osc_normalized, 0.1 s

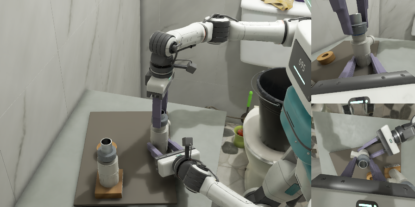R 542 -8 138, 1 -1 -100, 29 96 -1, 50. L 541 -9 27, 39 -87 -31, -91 -41 0, 54. Base. Camera 558 913 852, 0 -81 -58, -100 -1 2

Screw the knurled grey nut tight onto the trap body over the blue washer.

[-0.003, 0.000, -0.013, 0.000, 0.000, 0.000, 0.34, 0.000, 0.000, 0.000, 0.000, 0.000, 0.000, 0.32, 0.000, 0.000, 0.000]
